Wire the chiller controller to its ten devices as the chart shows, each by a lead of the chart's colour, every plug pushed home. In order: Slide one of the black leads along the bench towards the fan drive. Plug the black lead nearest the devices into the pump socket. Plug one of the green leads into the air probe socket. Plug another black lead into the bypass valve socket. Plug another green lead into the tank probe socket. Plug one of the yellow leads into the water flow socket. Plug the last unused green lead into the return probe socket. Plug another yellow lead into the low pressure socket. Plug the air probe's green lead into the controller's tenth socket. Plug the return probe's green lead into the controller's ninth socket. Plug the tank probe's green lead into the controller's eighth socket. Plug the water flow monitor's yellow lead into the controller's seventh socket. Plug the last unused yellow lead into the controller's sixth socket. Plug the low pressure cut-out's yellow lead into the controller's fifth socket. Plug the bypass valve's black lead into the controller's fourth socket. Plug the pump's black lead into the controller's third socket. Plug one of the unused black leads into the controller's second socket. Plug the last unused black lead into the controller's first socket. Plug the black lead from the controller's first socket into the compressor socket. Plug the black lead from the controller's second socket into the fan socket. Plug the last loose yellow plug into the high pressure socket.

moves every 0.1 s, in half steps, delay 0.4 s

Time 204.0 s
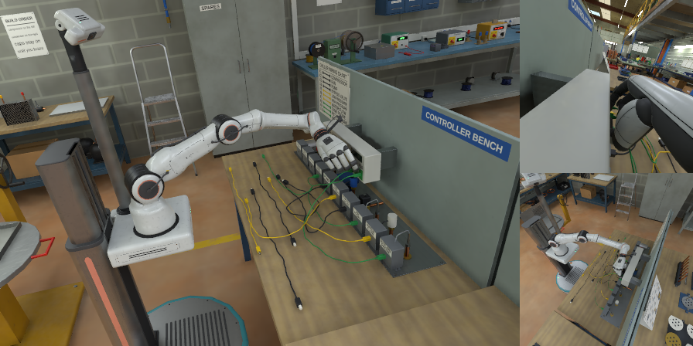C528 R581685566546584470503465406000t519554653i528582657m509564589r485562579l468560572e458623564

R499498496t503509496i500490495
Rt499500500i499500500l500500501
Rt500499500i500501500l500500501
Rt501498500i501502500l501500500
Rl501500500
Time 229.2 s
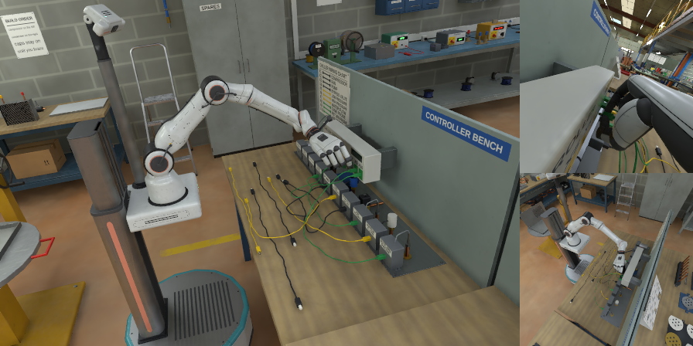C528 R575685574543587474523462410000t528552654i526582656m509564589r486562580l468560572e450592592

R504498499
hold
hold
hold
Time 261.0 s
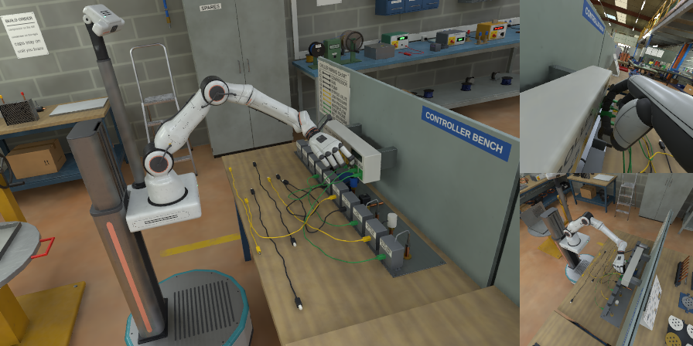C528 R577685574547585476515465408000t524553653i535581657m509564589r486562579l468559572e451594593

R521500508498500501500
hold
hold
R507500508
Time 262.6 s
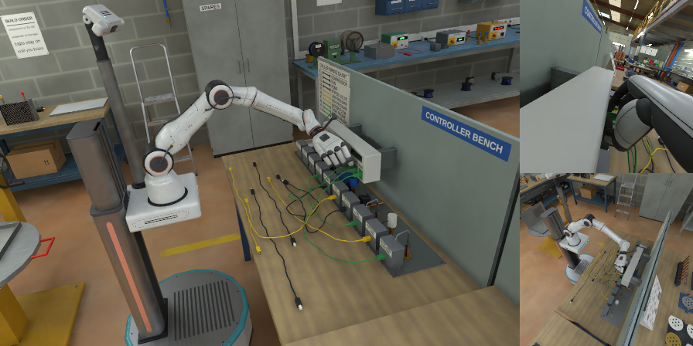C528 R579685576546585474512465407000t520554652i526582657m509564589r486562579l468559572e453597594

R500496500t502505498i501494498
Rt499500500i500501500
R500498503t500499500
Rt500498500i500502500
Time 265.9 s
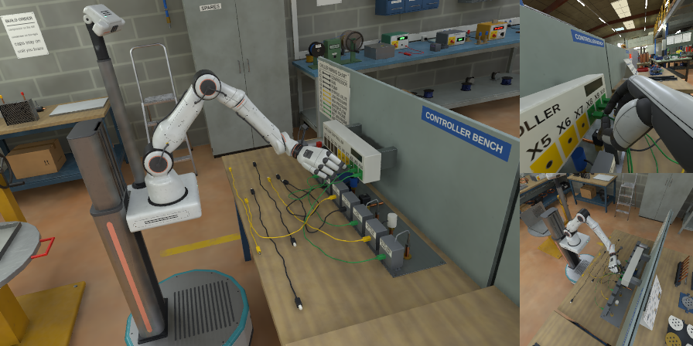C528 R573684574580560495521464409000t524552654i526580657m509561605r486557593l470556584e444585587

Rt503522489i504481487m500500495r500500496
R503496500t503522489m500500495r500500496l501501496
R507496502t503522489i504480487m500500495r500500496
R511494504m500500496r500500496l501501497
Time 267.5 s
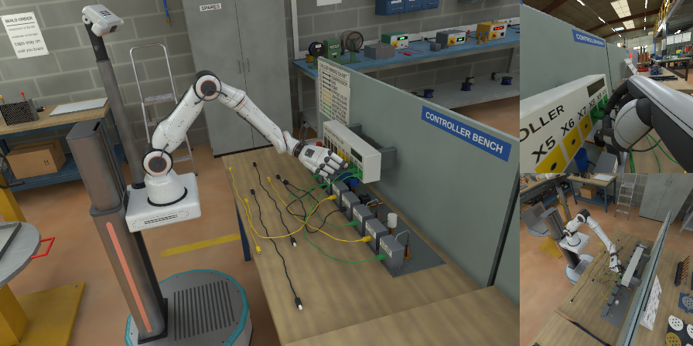C528 R575684574580560495521464409000t522552654i527579658m509563590r486560580l469559573e445586588

Rt500497500i501502500
Rt500497500i500503500l501500500
Ri500503500
Rt500501500i500503500
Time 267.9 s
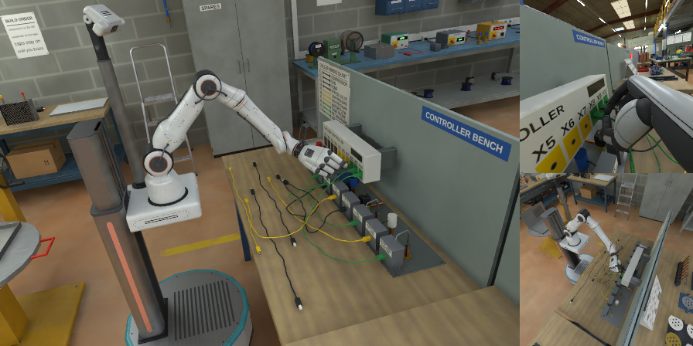C528 R575684574580560495521464409000t522551654i527579658m509563590r486559581l468559573e444585588

Rt500501500r500500501
Rt501501500i499502499m500499507r500499506l500499502
Rt502500500i499500499m500499508r500499505l501497508
R493490501i499500499m500500509r500496506l500499506
R487482503m499500508r500499507l500499503
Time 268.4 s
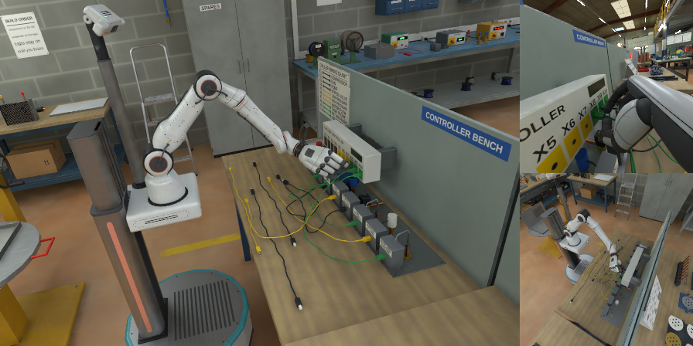C528 R575684574580560495521464409002t522550654i527584658m509563590r486559581l469559573e444585588

R480472504m499500507l500500502
R471470504500498500500m500500503r500501505l501500502
R457470503498494501500m500500502l501500502
R443472502500490503500l501500502
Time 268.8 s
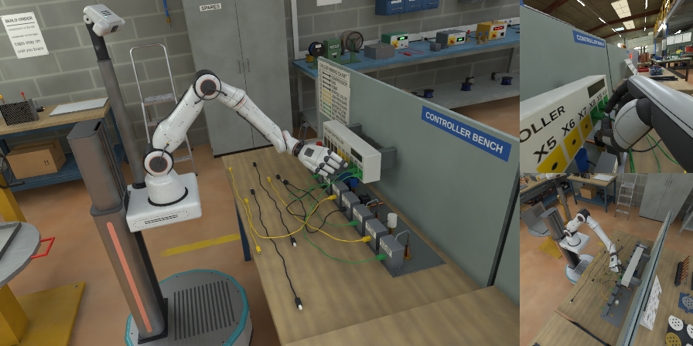C528 R574682575580560495522464409002t524550654i526584657m509562601r486556589l469557580e443584588

R426470501498484504500l500500502
R411470501498480504500l500500502
R403472502500478506500l500499502
R400476507501476504500
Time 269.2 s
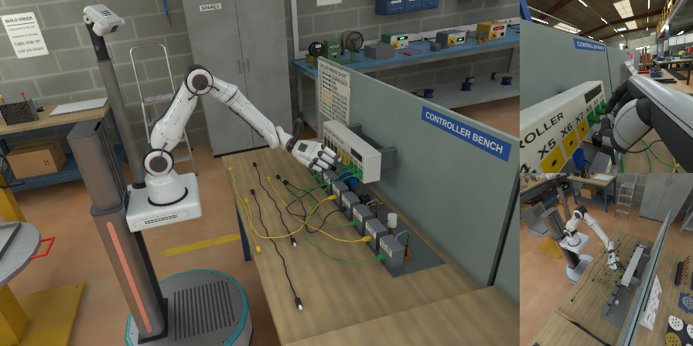C528 R565676576579561498526464410002t524550654i526585657m509561605r486557594l470557582e434577586

R404488520500474506500
R410500536501470507500
R424516553501468510500
R436528564499468511500
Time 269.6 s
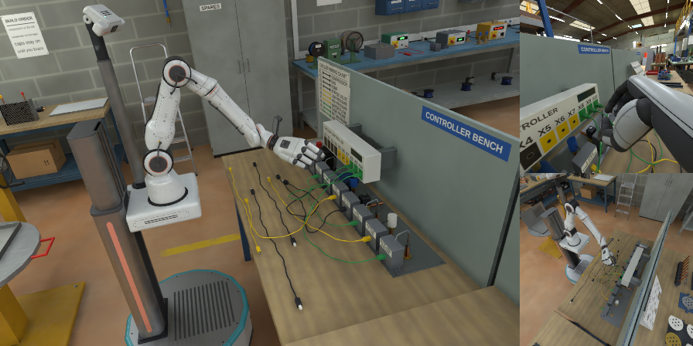C528 R545670578577563510540464416002t524550654i526585657m509561605r486557594l469556584e415566580

R444536573498468513500
R450538576501466513500
R459540581501466513500
R467538584499466514500
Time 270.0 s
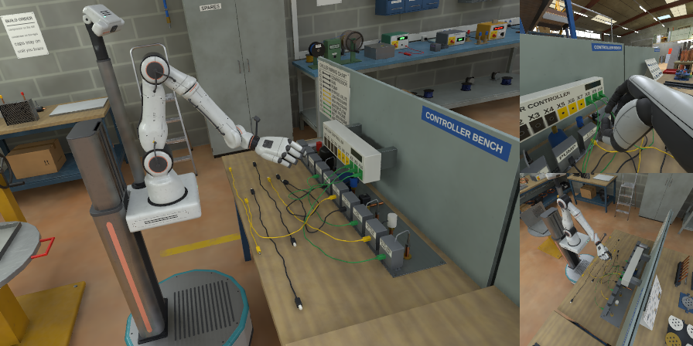C528 R528673590569568525560466427002t524550654i526585657m509561605r486557594l469556585e401562577

R469536586498466513500
R463538583498466513500
R456542578498466515500
R453546571496468517500
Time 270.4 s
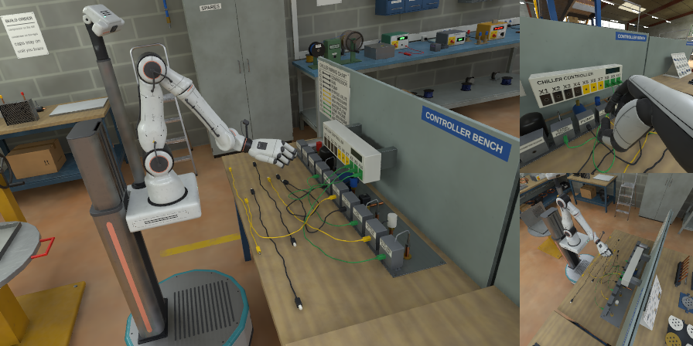C528 R518681608555574539578471444002t524550654i526585657m509561605r486557594l469556585e400562577

R449552560495470518500
R446562550493470519500
R448570540492472521500
R455576531492476521500
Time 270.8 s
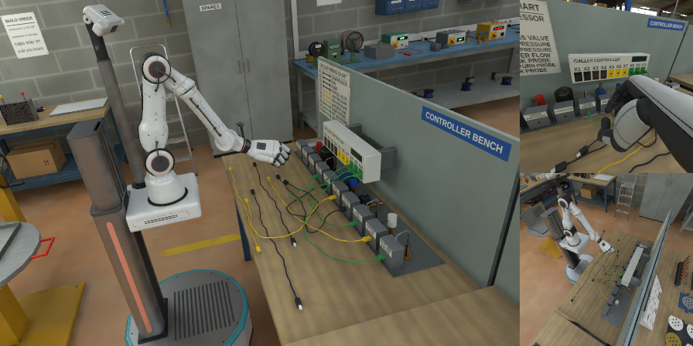C528 R508691625537580547591478465002t524550654i526585657m509561605r486557594l469556585e403563580

R470570526493480519500
R482560521493484517500
R491542514495490512500
R494526508497494508500
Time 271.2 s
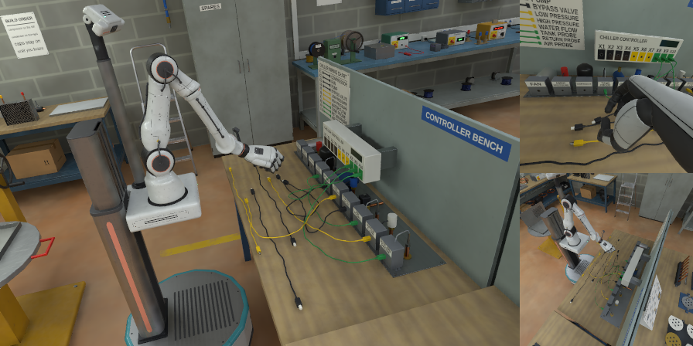C528 R497707635516587547598490484002t524550654i526585657m509561605r486557594l469556585e410565584

R497510503
R497502500500498500500
R499498498
hold
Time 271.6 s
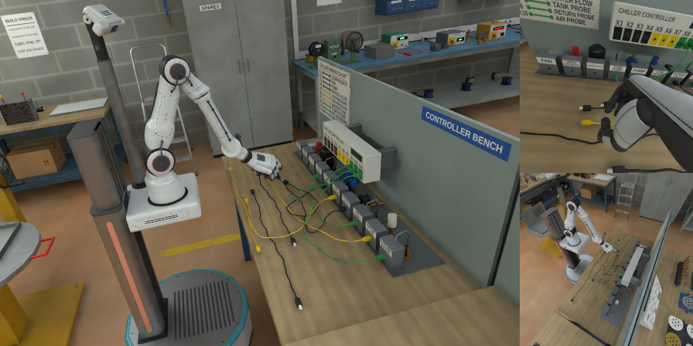C528 R493717638504590544600499493002t524550654i526585657m509561605r486557594l469556585e418568588

R500500500t501499500
R501502507
R500506518
R500512537500498500500
R502518548
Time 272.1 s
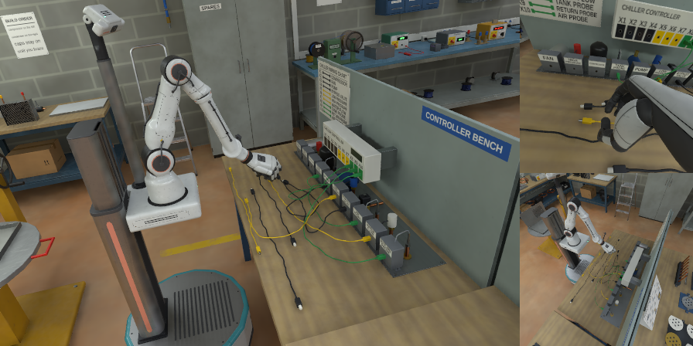C528 R493717638504590544600499493002t524550654i526585657m509561605r486557594l469556585e418569588

R501522544500498500500
R501524531500498500500
R500524518
R499526508
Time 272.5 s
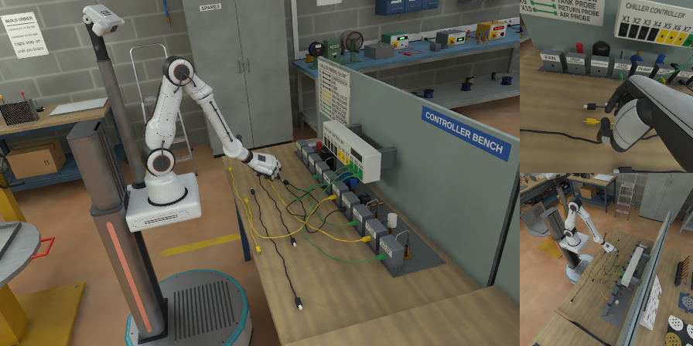C528 R493719643503590544600499494003t525549654i526585657m509561605r486557594l469556585e420570591

R497528500
R500526497502500499500
R500524497
R499518498
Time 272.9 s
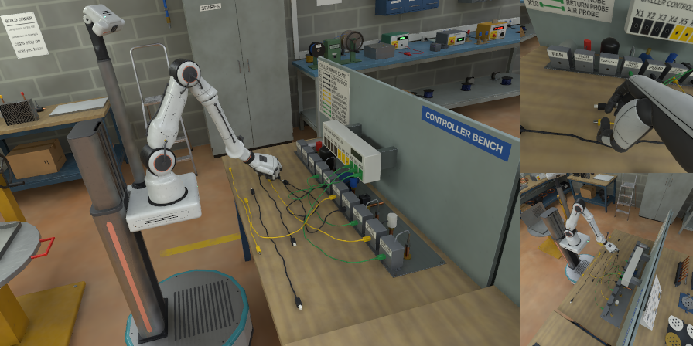C528 R494725651502590543600500495003t525549654i526585657m509561605r486557594l469556585e426575599

R499510498
hold
hold
hold
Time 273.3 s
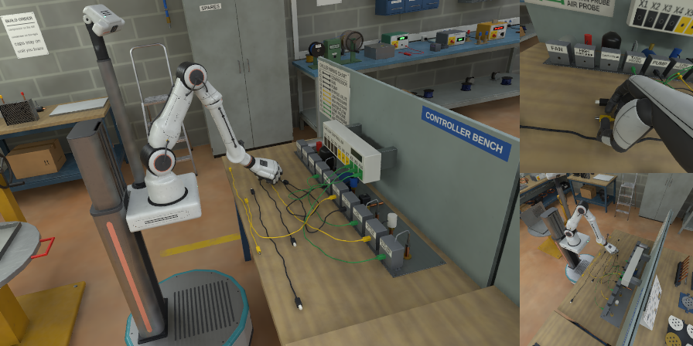C528 R494731651502590544600500495003t525549654i526585657m509561605r486557594l469556585e430579601

hold
hold
R499502498
hold
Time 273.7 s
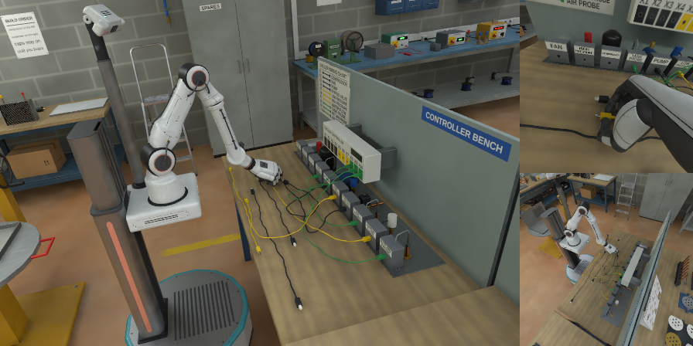C528 R494732651503590544600499495003t525549654i526585657m509561605r486557594l469556585e431579602

R499504498
Rt500505500i500495500
R499504498
Rt499500500i500499500
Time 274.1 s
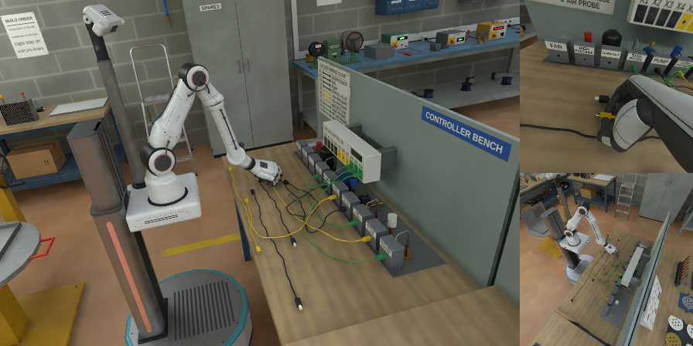C528 R494733651503590544600499495003t525549654i526585657m509561605r486557594l469556585e431579602

R497504497t500506497i501494497m500500498r499501498l501500499
Rt501513494i502487493m500500496r500500496l501501496
R497502497t502519491i504482490m500500495r500500496
Rm500500495r500500496l501501496
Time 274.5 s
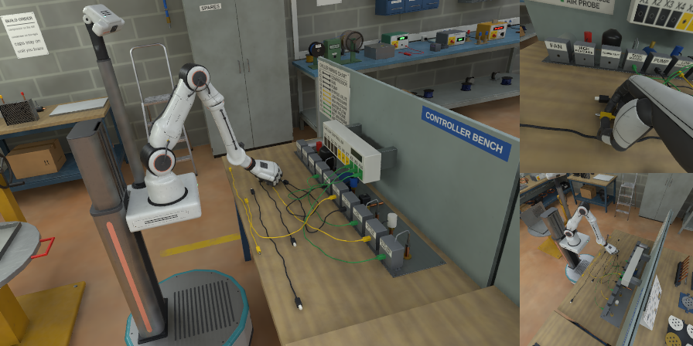C528 R494733651503590544600499495000t525551655i526582657m509561605r486557594l469556585e431580602

Rt501519491i502482490m500500495r500500496l501501497
Rm500500496r500500496l501501497
Rm500500496r500501496l500501497
Rt502519491m500500496r500501496l500500497
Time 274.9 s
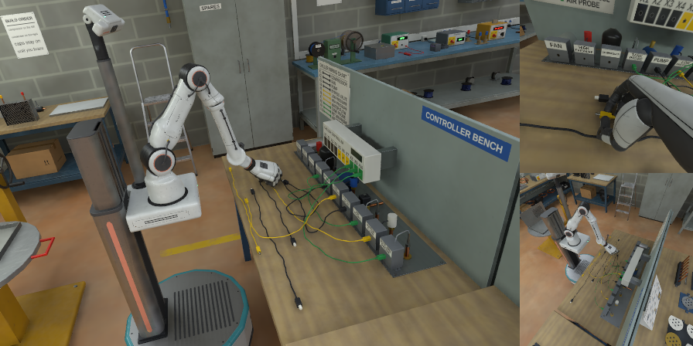C528 R494733651503590544600499495000t526552654i533581656m509562600r486557589l470557580e431580602

Ri498482490m500500496r499501496l500501497
R499494498m500501496r499501496l500501497
R499486498
R500474497t503517491i498483490m500502497r500502498l500501498
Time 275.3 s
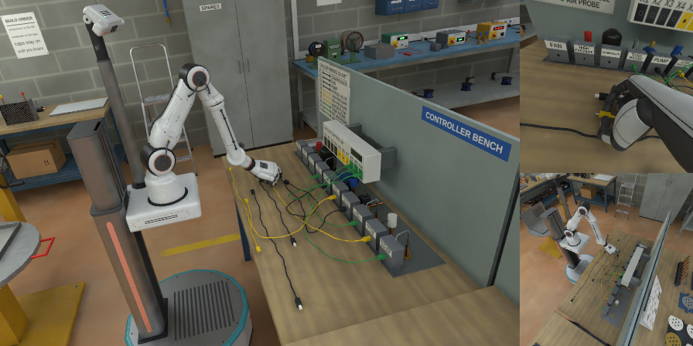C528 R494733651503590544600499495000t526552654i531581656m509562594r486558584l470558576e431580602

R502462496500502497500t502513494i497487493m500501497r500502498l500501498
R503448492502504493500t502509496i497491495m500501497r500502498l500501498
R504438486502508490500m500501499r499502498
R509430476504512486500
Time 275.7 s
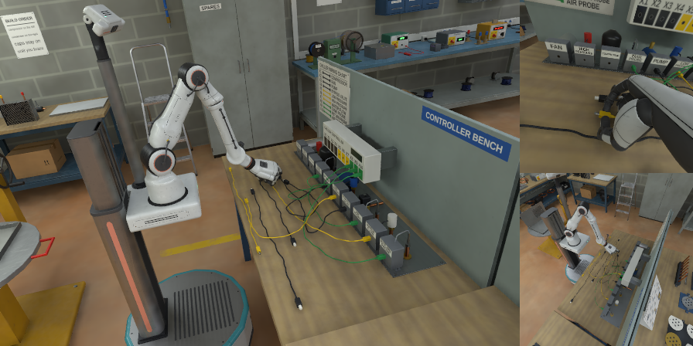C528 R494730651503590544600499495000t526552654i530581656m509563590r486559581l469559573e429578601

R512418471504516480500t502512494i502489494m500500501r500501500
R516410467503520476500t502514493i502488493l501499501
R518406463503522473500t502516492i503486492
R523414459502524475500t502518491i503484491
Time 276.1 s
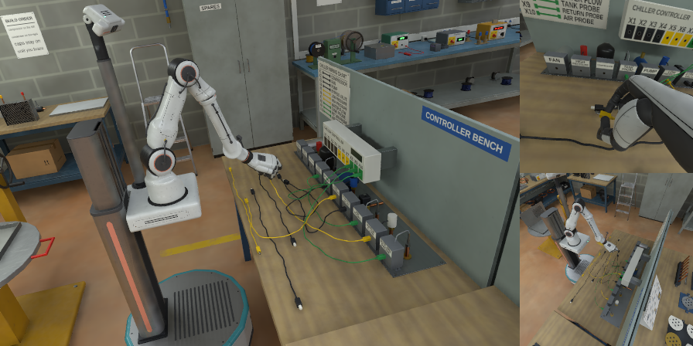C528 R496717648512589545599492489000t526552654i526581656m509564588r485561578l468560571e420571595

R530424452499528477500t503520490i504482490
R536438447497530481500
R541450440494532484500
R547464435494534487500i496481489
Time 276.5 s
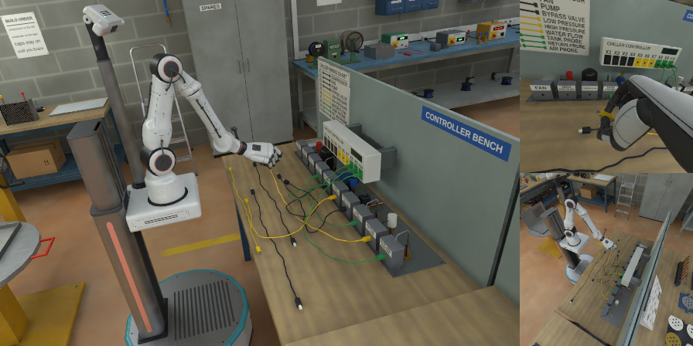C528 R501697640535583543593475473000t526552654i526581656m509564588r486561579l469559572e406564587

R551476434492536491500
R551482434491536492500
R551484434491536492500
R551484434490538495500t504520489i503482489
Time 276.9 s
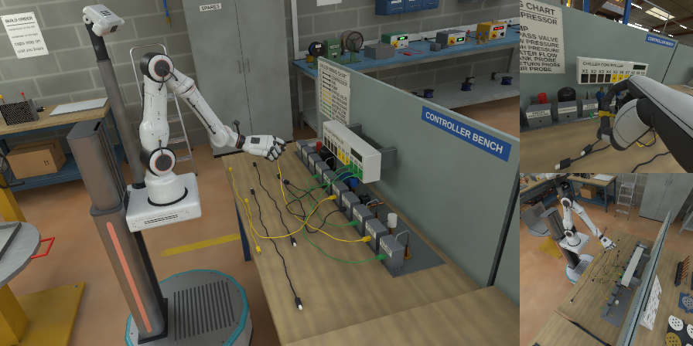C528 R510686627553579531581464454000t526553654i533581657m509564588r486561579l469559572e402563585

R551484437492538497500
R550484438493538498500
R550486438494538500500
R549488441494538500500
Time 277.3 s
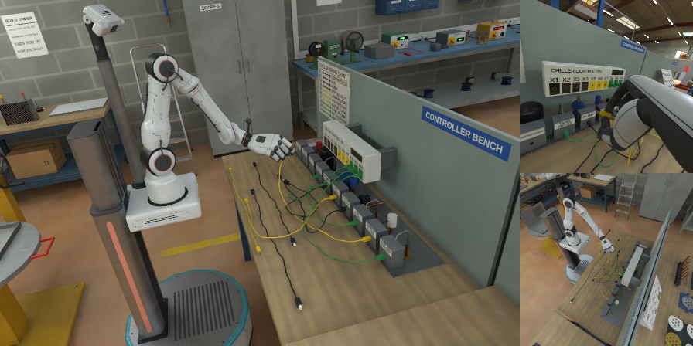C528 R522682611561578511565458437000t526552655i526581657m509564588r486561579l469559572e408565587

R552490444497538500500
R556494448498536501500
R561498455500536503500
R566506461503538503500
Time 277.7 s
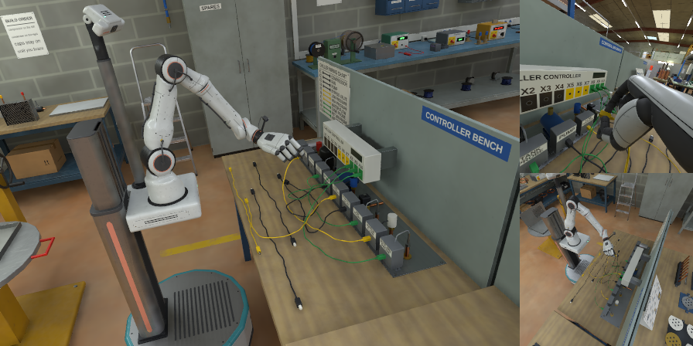C528 R533679597562578492546456423000t526552655i526581656m509564588r486561579l469559572e416568590

R570514465504536505500
R569518472507532505500
R560516477508526503500
R543512486507520502500
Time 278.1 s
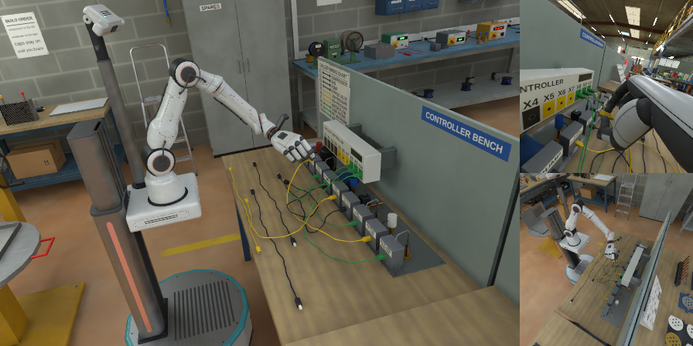C528 R545679587556580477525458413000t526552655i526581656m509564588r486561579l469559572e428575594

R528508489504512502500
R514504495503504500500
hold
Rt502518490i503484491
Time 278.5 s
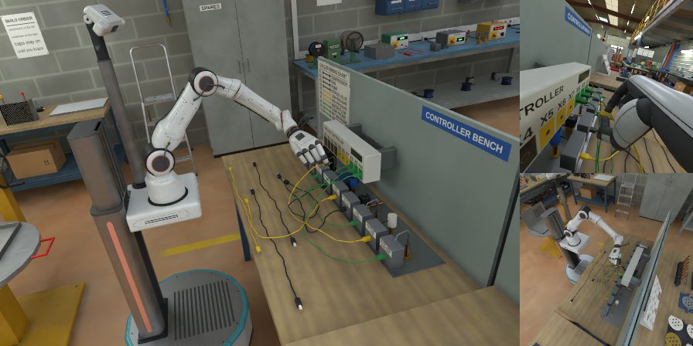C528 R558683582547583471507463407000t526552655i526581656m509564588r486561579l469559572e442586596

Rt501514492i502488493m500501499r499501499l500501499
Rt501509495i502492496r499501498
R502498499i501493496r499501499
R506498500498496501500m500499501
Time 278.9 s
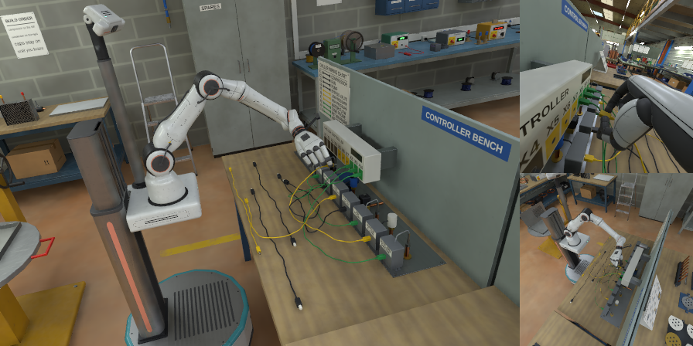C528 R560684581546584471505465407000t526552655i526581656m509564588r486561579l469559572e444587597

R514498501498492507500r500500501l501499501
R525500505498488510500
R531500505498488510500t501510495i502491496
R529500506498488507500
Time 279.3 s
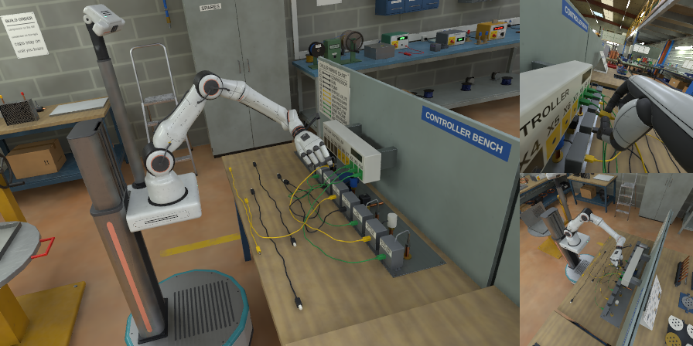C528 R561684581546584471507464407000t526552654i526582656m509565588r485562578l468560571e444588597

R527498506500492506500t501512494i502489495
R524498506500494503500t501514493i502487494
R520500504t502513493i502488494
R515498502500498500500t502514493
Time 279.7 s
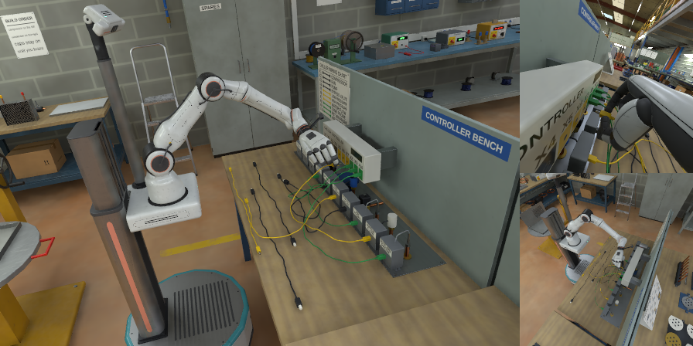C528 R567685583542587473517463409000t526552654i526582656m509564589r486562579l469560572e446590596

R508496501t501510495i501491496r500500499
R506498500t501509496i501492497
R503498500
R503498500
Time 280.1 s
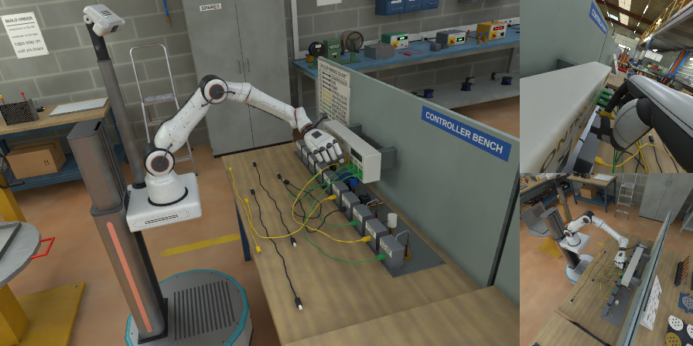C528 R571685584541588474520463409000t526552654i526582656m509564589r486562579l469560572e449593597

R506498500502502499500t501510495
R506498500502504499500t502512494i502489495
R506498500t503514493i503487494
Rt504516492i503485492
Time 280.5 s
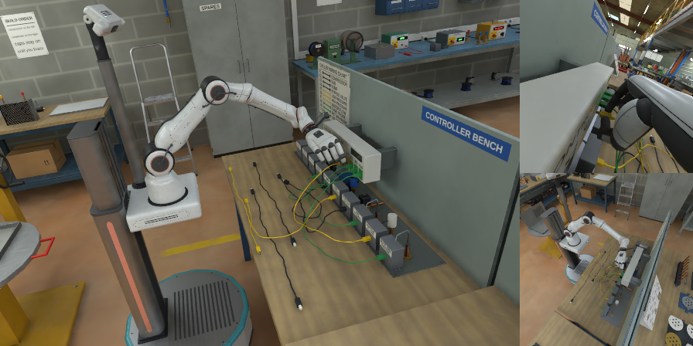C528 R572685584541588474520463409000t525552654i526582657m509564589r486561579l469559572e449593597

Rt504517491i503483491
Rt504519490i503481490
hold
hold
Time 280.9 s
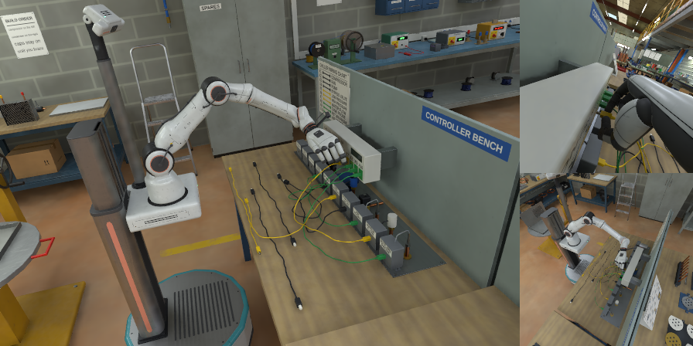C528 R573685584541587474518464409000t524552654i526582657m509564589r486561579l469559572e450594597

R499498498
R493498498
R489498496
R488496495t504518490i503483490
R490496495t503514493i502487493m500501499l500500499
